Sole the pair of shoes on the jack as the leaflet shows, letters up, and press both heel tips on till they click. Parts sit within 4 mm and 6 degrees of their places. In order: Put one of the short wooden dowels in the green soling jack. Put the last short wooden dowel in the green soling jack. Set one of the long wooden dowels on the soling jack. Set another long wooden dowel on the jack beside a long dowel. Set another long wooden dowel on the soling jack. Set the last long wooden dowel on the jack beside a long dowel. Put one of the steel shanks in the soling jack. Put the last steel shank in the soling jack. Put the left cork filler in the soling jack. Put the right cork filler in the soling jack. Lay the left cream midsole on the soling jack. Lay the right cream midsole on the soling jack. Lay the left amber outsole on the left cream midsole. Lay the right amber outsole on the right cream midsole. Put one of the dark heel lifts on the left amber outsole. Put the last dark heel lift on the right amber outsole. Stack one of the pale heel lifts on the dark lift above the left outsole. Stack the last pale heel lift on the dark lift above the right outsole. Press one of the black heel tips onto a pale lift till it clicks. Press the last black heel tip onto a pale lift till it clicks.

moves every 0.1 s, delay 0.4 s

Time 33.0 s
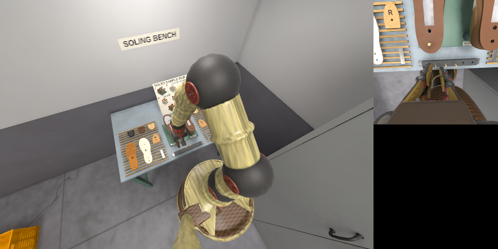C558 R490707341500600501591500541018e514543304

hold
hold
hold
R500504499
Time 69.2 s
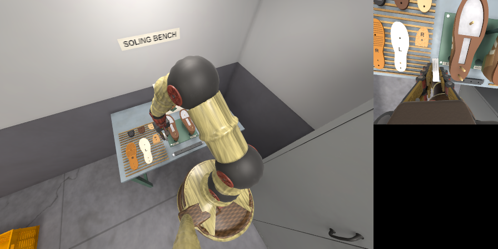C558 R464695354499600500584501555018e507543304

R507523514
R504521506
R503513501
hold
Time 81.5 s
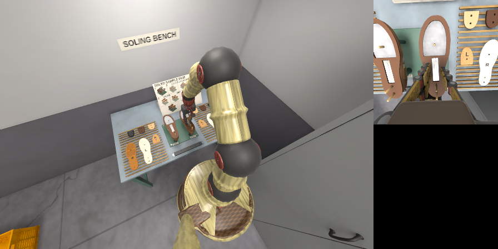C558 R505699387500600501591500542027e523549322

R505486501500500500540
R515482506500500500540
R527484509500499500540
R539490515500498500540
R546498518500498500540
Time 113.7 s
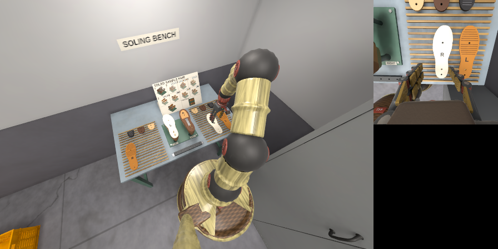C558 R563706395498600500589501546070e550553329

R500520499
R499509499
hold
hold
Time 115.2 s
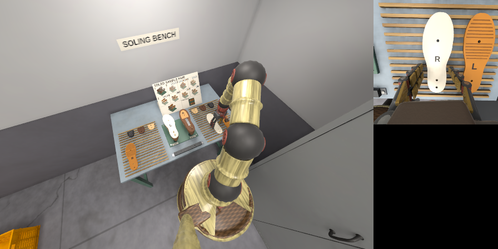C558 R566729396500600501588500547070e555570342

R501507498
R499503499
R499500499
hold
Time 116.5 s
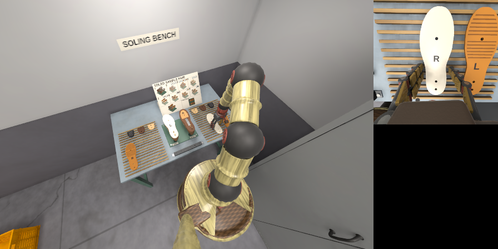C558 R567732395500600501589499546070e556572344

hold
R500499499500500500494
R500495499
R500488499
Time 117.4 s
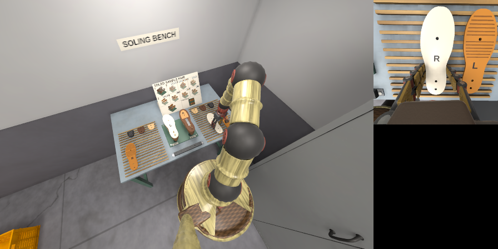C558 R567729395500600501589499546057e556571343

R461465492
R458469490
R456471489
R455471490
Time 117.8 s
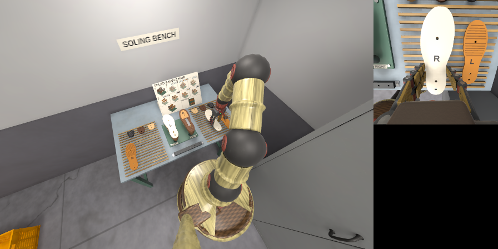C558 R560714394501600501589499546057e551560335

R455472490
R455472489
R455472490
R455474490
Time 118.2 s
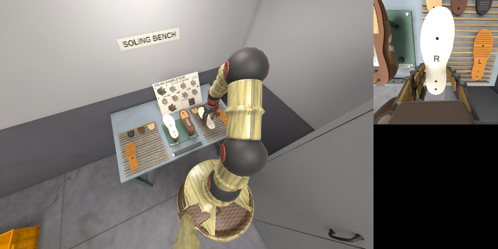C558 R542701390501600501589499546057e541551325

R454477490
R458486490
R465498492
R476509494
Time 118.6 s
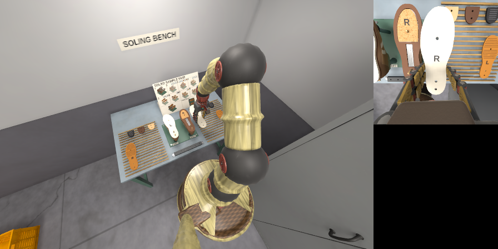C558 R524690386501600501589499546057e533544316

R488513497
R497510499
R501504499
hold
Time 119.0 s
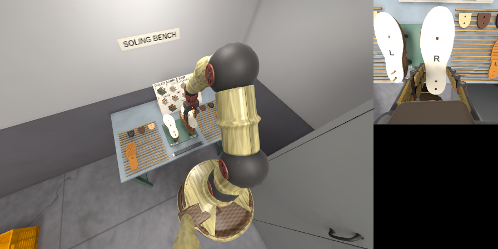C558 R508687383501600501589499546057e527542312

hold
hold
R500499500
hold
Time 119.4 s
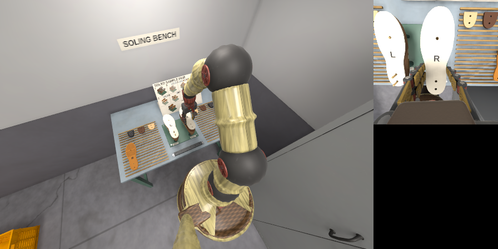C558 R506691382500600501589500547057e525544314

hold
hold
R502498499
hold
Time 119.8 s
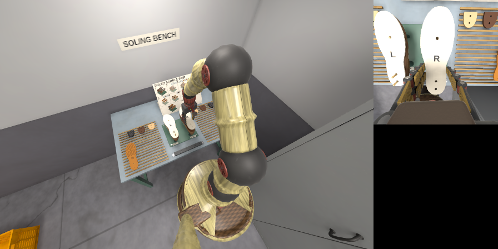C558 R506691382500600501589500546057e525544314

hold
hold
R500501501500499500500
R500504502
R500507501
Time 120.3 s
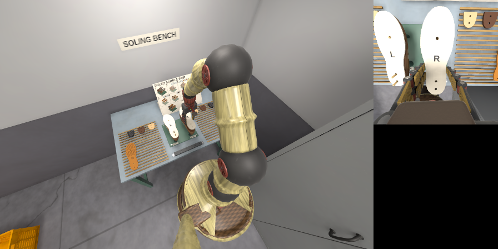C558 R506691382500600501589500546057e525544314

R500508500
R501511499
R501513499
R501512499
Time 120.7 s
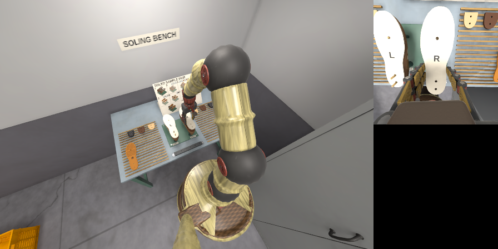C558 R506692383500600500588500547057e525544315

R501508499501500500500
R501504499
hold
hold
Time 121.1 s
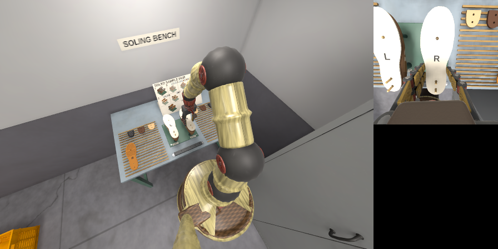C558 R506698383500600500588500547057e524547318

hold
R500499499500500500513
hold
hold
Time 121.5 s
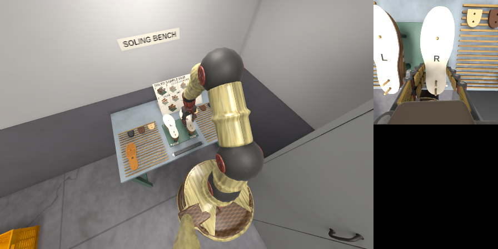C558 R506699383500600501588499547057e524548320

R501499500
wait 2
R501496499
R501489499
R504481500
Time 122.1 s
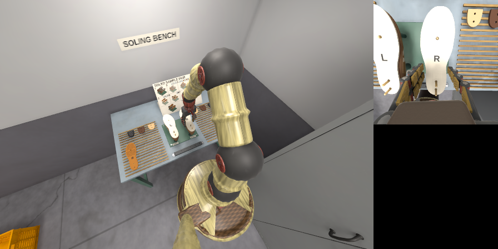C558 R506699383500600501588499547070e524548320

R513475503
R524476506
R538485509500501500500
R547496513500502500500
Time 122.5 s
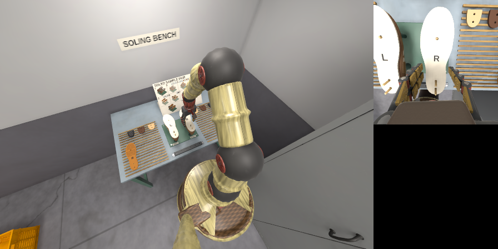C558 R506698383500600501588499547070e524547319

R551506514500502500500
R551511514500502500500
R550513514
R550513513500501499500
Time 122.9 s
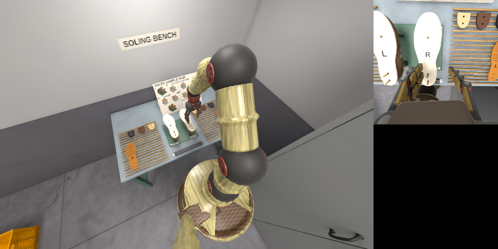C558 R515690386500600501588499547070e529544315

R550514513500502499500
R550514513
R549514513501502499500
R549513513
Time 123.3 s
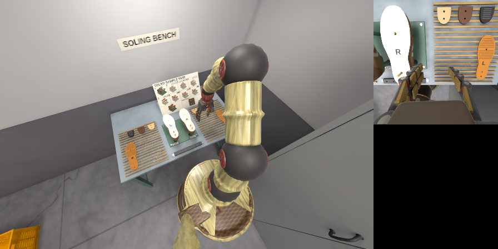C558 R536694392499600501590501544070e538547321

R549513513501502499500
R549514513
R548517513501502499500
R545522512501502498500
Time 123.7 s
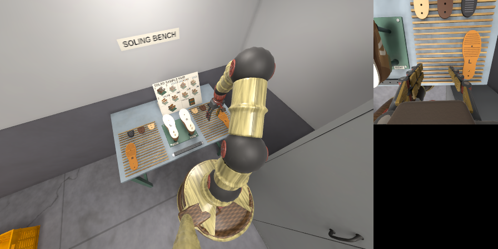C558 R556700397499600500591501542070e548552328

R540529511
R533534508500501499500
R523536505
R513533503501500499500
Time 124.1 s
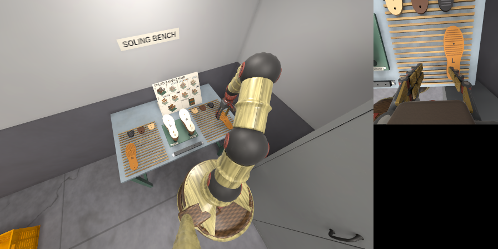C558 R577706403499600501592501540070e558560335

R504525501
R500515499
R499506499
hold
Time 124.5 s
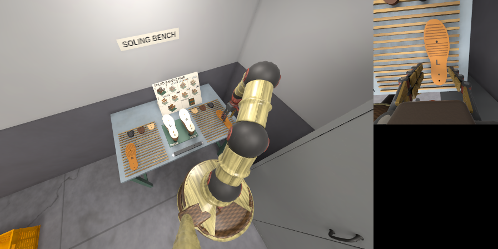C558 R591720407499600500592501538070e567571343

hold
hold
hold
R499498499
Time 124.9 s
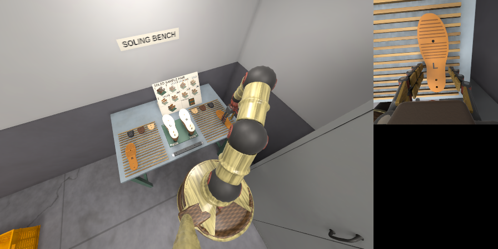C558 R592728407500600501592500539070e569577346

R498498499
hold
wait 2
R501502496
R502505494
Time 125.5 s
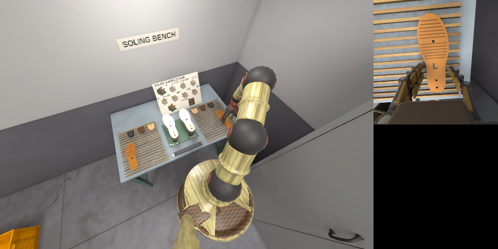C558 R592728408500600501592500539070e569577346

R502508495
R501507498
R500504499
R499500499
hold
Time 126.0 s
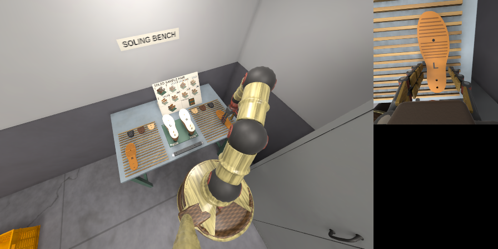C558 R592730407500600501592500539070e569577346

hold
R500498498500500499482
hold
hold
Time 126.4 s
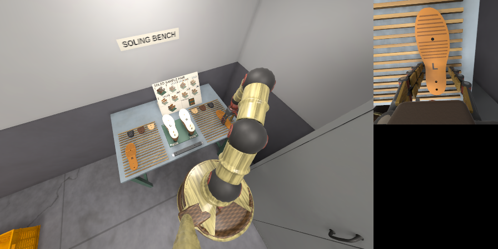C558 R593732407500600501592500539070e570579347

hold
hold
hold
hold
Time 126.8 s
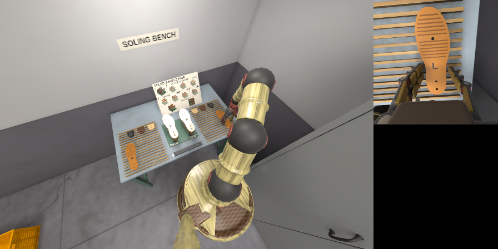C558 R593732406501600501592499539070e569579347

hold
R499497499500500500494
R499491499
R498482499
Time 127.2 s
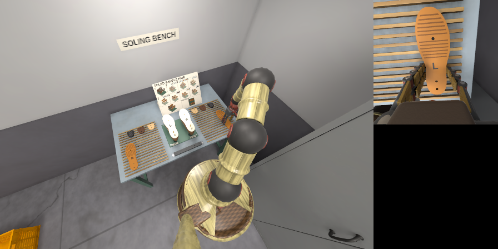C558 R593732406501600501592499539058e569579347

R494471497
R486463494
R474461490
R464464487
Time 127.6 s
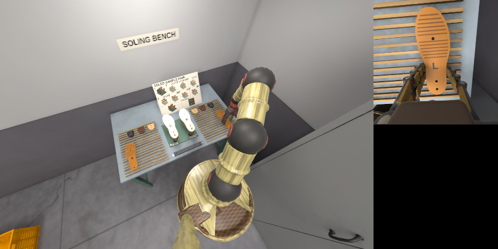C558 R593730406501600501592499539058e569578346

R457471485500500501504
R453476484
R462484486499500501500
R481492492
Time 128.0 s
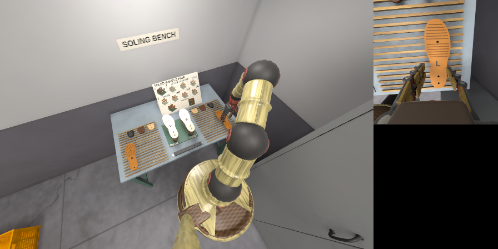C558 R585716404501600502592498539056e564568340

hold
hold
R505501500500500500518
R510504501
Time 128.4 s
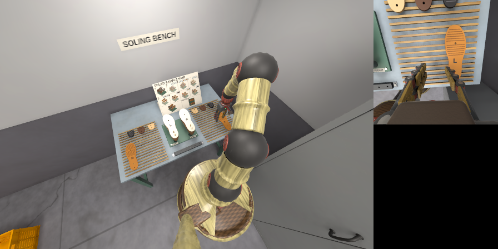C558 R569708399501600502592498539052e555558333

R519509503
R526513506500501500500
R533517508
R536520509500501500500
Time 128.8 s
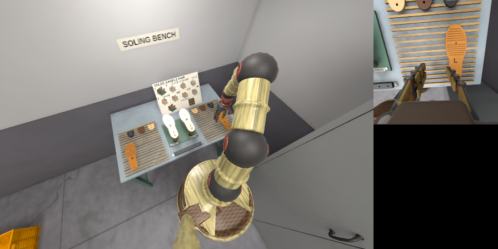C558 R570709399501600501592499539059e554558333

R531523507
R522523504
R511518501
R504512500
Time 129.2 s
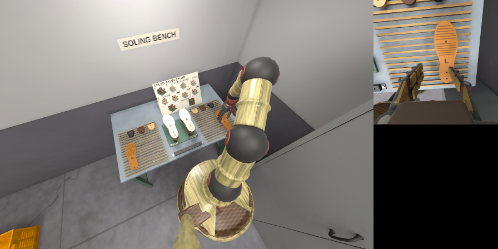C558 R582715402500600501593500538070e560564338

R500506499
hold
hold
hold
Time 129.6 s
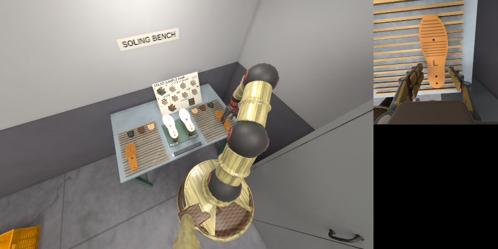C558 R590724404500600500593500537070e567572342

hold
R500502498
R500507498
R500510498
R499509498
R499508498
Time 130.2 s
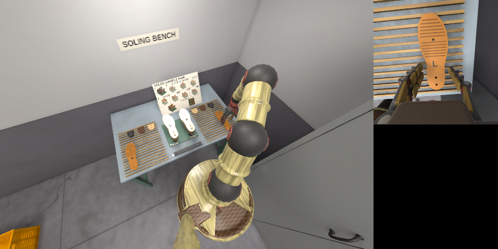C558 R590726404501600501593499537070e567574343

R500506499501501500500
R500503499
R500500499
hold
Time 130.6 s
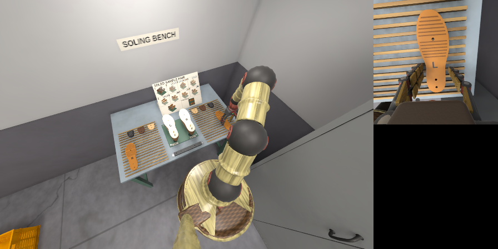C558 R590730404500600501593499537070e568576345

hold
R499498499500500500482
hold
hold
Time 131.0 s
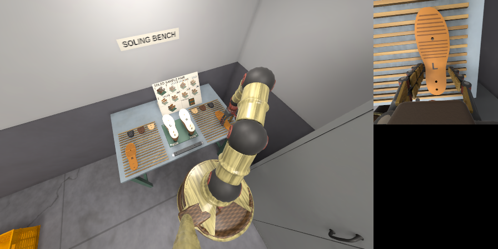C558 R590732404500600501593499537070e568578346

hold
hold
hold
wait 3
R500499499500500500494
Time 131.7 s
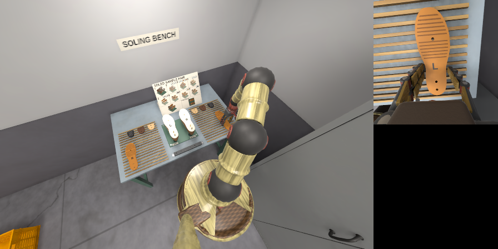C558 R590732404500600501593499537062e568578346

R500495499
R500488499
R497477498
R491466496
R481461493
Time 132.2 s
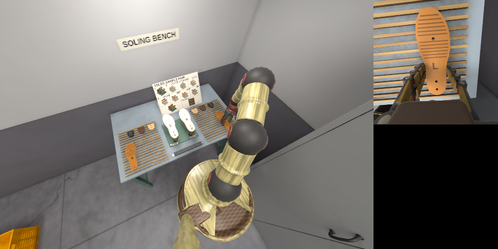C558 R590732404500600501593499537058e568578346

R470462489
R461467487
R455473485499499500500
R453477485
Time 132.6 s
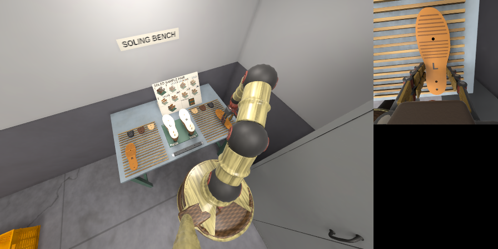C558 R588724403500600501593499537058e566572342

R452479484
R452480484
R452481483
R452481483
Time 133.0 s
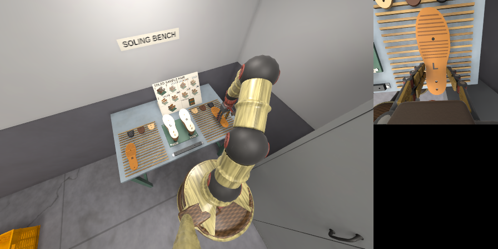C558 R574711399501600501593498537058e556560334

R451481483
R451480484
R451480484500499501500
R452481484
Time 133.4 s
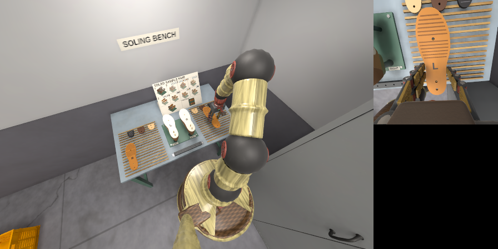C558 R554703393501600501593498537058e546552327

R452481484
R451480484
R451480484
R452481484
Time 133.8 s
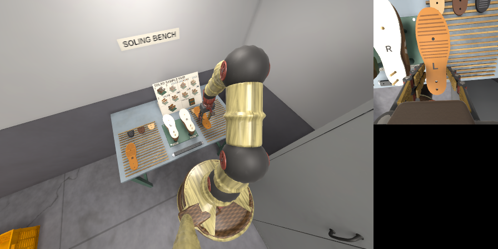C558 R534695387501600501593498538058e537546318

R452481485
R452481485
R451482485
R452488485
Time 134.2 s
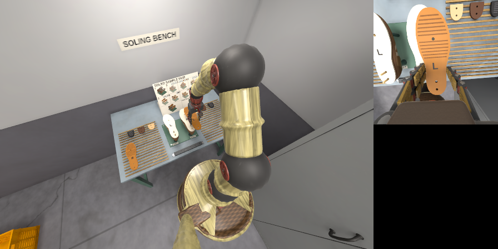C558 R514688380501600502593498538058e529542310

R453498485499499501500
R461510487
R473522491
R486527495
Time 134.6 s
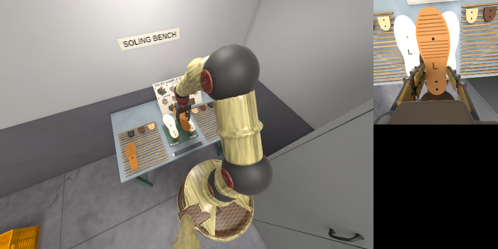C558 R494681374501600502593498538058e523539304

R495522498
R499513499501500501500
R501504499
hold
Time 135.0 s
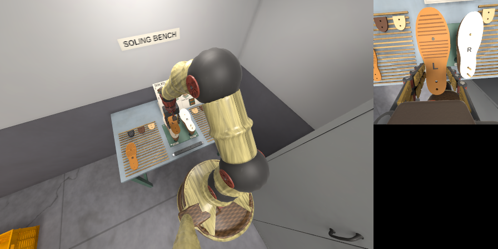C558 R478684369501600501592498539058e516541305

hold
hold
hold
hold
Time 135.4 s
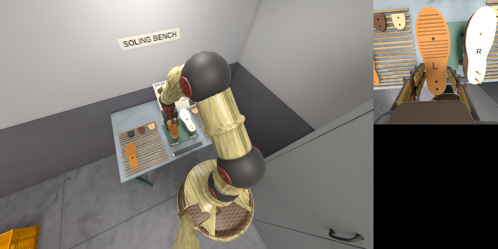C558 R476691368500600501592499539058e513544308

hold
R503499500
R504499500
hold
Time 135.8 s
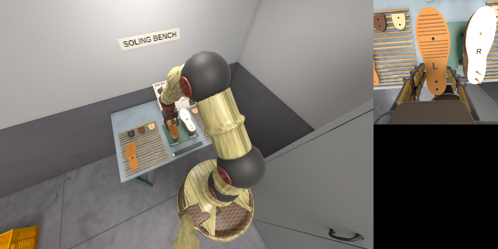C558 R476691368500600501592499539058e513544308

hold
hold
R498498501
R496499503
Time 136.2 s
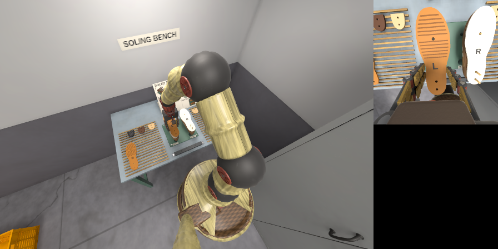C558 R477691369500600501592499539058e513544308

R497502503
R500506501
R502509500
R502511500
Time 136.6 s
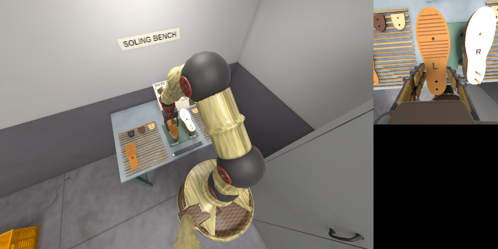C558 R476691369500600501592499539058e513544308

R501510500
R501507500
R501503499
hold
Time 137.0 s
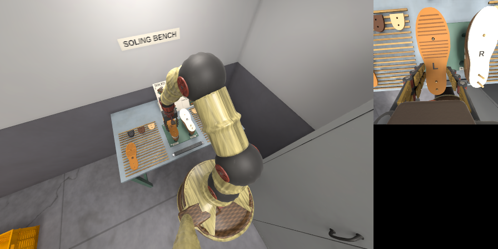C558 R475695370501600501592499539058e511546310

R502499499
hold
hold
hold
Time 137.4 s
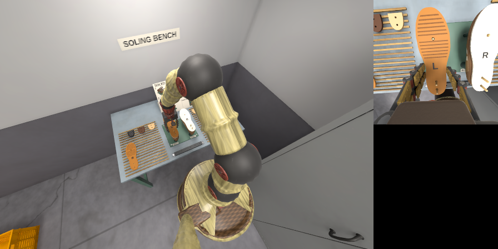C558 R475698370500600501592499539058e510548312

hold
hold
hold
R502499499500500499511
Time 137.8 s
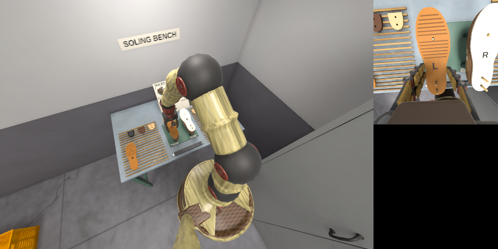C558 R475698370500600501592499539058e510548312

hold
hold
hold
R501499500
